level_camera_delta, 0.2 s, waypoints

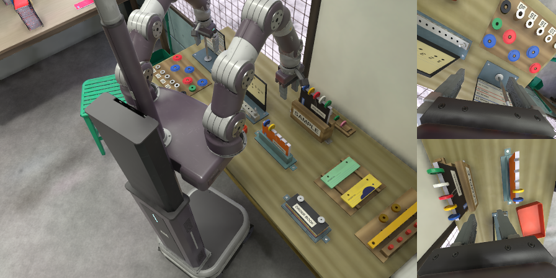R 199 995 911, 6 100 3, -81 7 -58, 46. L -121 1052 1288, 0 100 0, -80 0 61, 94. Base. Camera 1239, -9 81 58, 99 11 0

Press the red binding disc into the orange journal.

R536486541501499499500 L500500500 B500500500
